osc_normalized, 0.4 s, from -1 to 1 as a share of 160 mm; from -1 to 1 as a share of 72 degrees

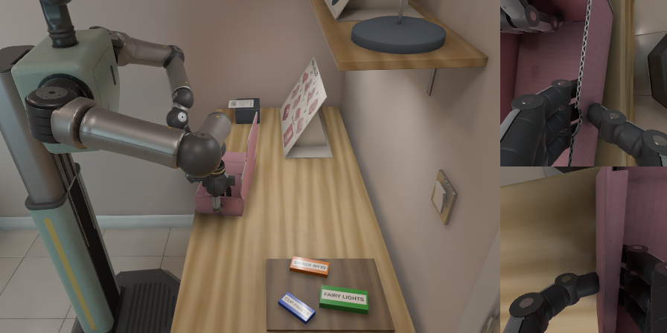R 414 -81 38, 1 -3 -100, 19 98 -2, 6, tips 0 6 132, 23 31 148, 0 30 149, -23 29 147. L 363 65 51, 33 -44 -84, -89 16 -43, 0, tips 0 11 139, 23 -4 147, 0 -2 146, -23 0 145. Base. Camera 471 -1100 903, 4 82 -57, 100 -7 -4

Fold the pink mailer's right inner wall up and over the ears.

[0.003, 0.012, 0.045, 0.019, -0.004, 0.000, 0.83, 0.000, -0.043, 0.024, 0.000, 0.018, -0.002, 0.000, 0.018, -0.002, 0.000, 0.027, 0.001, 0.000, 0.000, 0.000, 0.000, 0.000, 0.000, 1.00, 0.000, 0.000, 0.000, 0.000, 0.000, 0.000, 0.000, 0.000, 0.000, 0.000, 0.000, 0.000, 0.000, 0.000, 0.000]
